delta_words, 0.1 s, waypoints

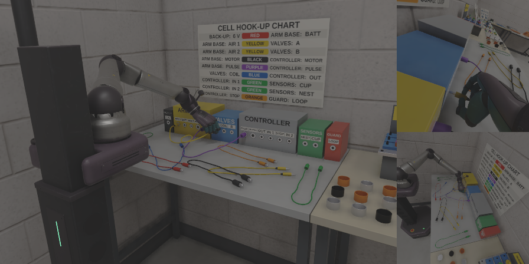R 52 463 1463, 21 95 24, 77 0 -64, 1, tips 18 35 106, 19 55 108, 7 45 63, -10 43 56, -22 42 51. Base. Camera 509, -1 29 96, 100 4 0

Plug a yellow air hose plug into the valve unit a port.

R left 22 near 32 ccw 1 close 1t502508497i502491495m500500499r500501500l500501499 B500500500
